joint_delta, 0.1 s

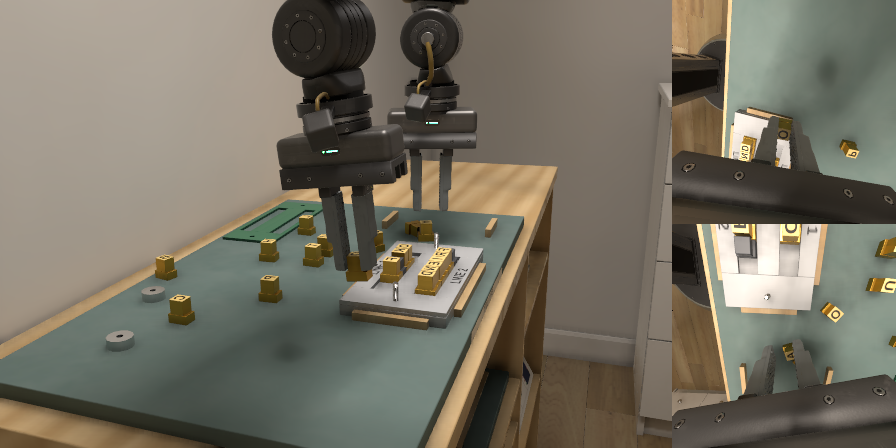R joints 107 13 -120 117 -59 3 -99, 438 -116 78, 0 0 -100, 94 34 0, 23. L joints 104 22 -115 118 -66 10 -83, 424 159 91, -12 0 -99, 99 6 -12, 15. Torso joints 741. Base. Camera 165 732 307, 42 -86 -28, -90 -43 -3

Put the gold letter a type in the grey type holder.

R494522483486503498430500 L498500501499501497506485 B500500500
